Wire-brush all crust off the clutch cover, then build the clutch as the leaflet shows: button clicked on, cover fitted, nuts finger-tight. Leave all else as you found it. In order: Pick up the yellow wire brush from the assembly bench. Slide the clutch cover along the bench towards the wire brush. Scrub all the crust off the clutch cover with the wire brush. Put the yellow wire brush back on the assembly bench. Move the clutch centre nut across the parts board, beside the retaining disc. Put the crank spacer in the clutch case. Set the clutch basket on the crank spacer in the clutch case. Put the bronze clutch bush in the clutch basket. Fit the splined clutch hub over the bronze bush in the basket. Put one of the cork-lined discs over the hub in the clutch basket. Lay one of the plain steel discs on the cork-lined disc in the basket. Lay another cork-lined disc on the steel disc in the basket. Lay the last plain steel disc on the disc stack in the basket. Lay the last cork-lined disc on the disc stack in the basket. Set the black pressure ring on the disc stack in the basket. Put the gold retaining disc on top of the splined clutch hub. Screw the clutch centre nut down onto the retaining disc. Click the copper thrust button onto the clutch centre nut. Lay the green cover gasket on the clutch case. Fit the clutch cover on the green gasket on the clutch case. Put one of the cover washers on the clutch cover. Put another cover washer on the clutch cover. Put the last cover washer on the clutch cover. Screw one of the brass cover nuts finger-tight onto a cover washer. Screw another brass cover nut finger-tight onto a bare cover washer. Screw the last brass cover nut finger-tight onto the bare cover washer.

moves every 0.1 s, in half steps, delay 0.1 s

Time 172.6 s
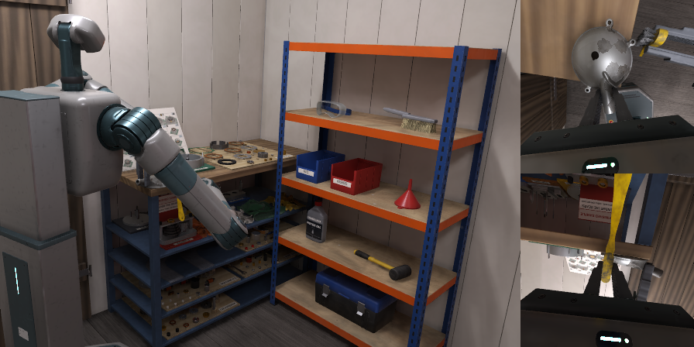C515 R414642715437511577423500436021e480640582 L382644705500600501588500452026e309540727

R498524496
R494468502 L500498496498504500500
R494430506
R492426506
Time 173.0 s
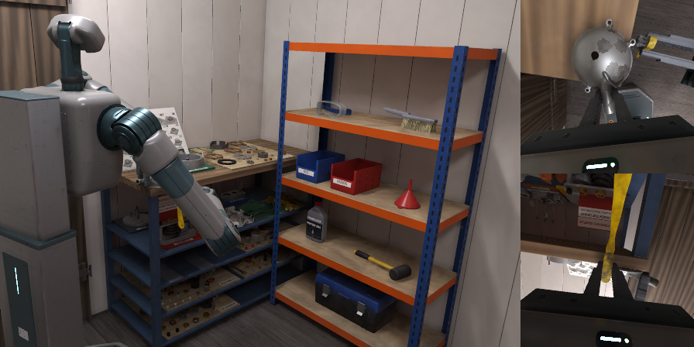C515 R414648715437510577423500437021e477643580 L382644705500600500587500451026e309540727

R496470502
R498524496
R500564492
R500570492
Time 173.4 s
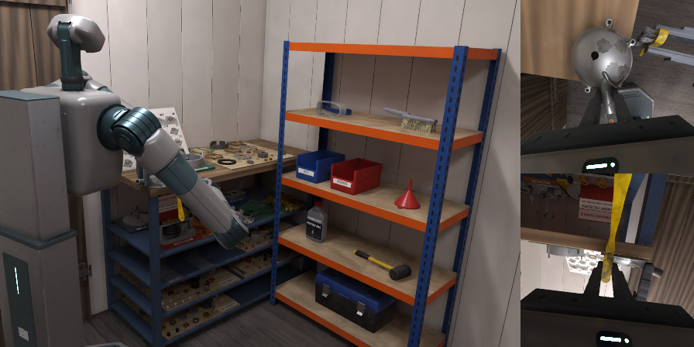C515 R414642715437511577423500436021e481640582 L382644705499600500587501451026e309540727

R498524496
R494468502
R494428506
R494424506
